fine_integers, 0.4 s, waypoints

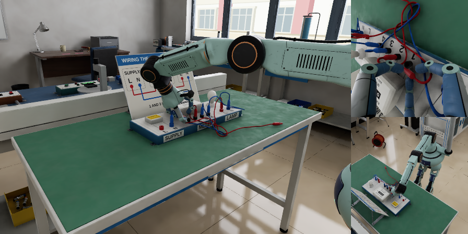R 632 -32 57, -19 -54 -82, 26 78 -57, 27, tips 0 -22 132, 19 11 132, -18 11 133. Base. Camera 27 742 423, 61 -71 -35, -76 -65 2
63225,-3177,5672,-4737,-28642,8982,2698,0,-2159,13243,1860,1109,13220,-1842,1053,13262,0,0,0

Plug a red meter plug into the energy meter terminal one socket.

63825,-3301,5298,-3171,-29999,5984,2743,0,-2197,13254,1860,1109,13320,-1835,1054,13261,6,0,0
